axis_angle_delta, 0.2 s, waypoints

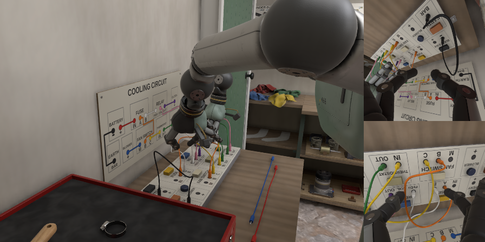R 449 -267 149, 17 11 -98, 30 94 15, 71, tips 0 -45 145, 23 98 133, 0 44 147, -23 103 129. L 525 -3 238, 17 -53 -83, 89 44 -10, 23, tips 0 21 145, 23 -102 129, 0 -20 147, -23 -102 129. Base. Camera 463 770 544, 8 -95 -29, -100 -9 1

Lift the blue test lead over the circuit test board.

right position: 0.1 0.0 3.8; rotation: 0.93 0.33 -0.18 1.6; gripper: 7.1; thumb: 0.0 0.0 0.0; index: 0.0 0.4 -0.4; middle: 0.0 -0.1 0.0; ring: 0.0 -0.1 0.1
left position: 0.0 0.0 -0.1; rotation: 0.56 0.24 -0.80 0.3; thumb: 0.0 -0.1 0.0; index: 0.0 0.0 0.1; middle: 0.0 0.0 -0.1; ring: 0.0 0.0 0.0
base: 0.0 0.0 0.0
